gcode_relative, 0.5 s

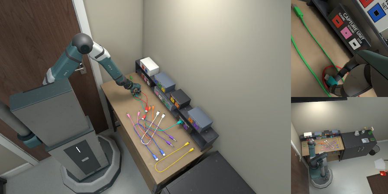R 36 -526 19, -12 -1 -99, 9 -100 0, 4, tips 15 32 125, 16 58 126, 6 44 69. Base. Camera -712 -136 977, 55 -35 -76, -51 -86 3

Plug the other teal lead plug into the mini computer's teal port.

G91 G1 X-0.2 Y-0.1 Z-4.0 A-0.2 B0.6 C0.4 S0.0
M100 (thumb) -0.2 -8.0 2.6
M100 (index) -1.4 7.3 3.6
M100 (middle) 0.1 0.2 -4.4
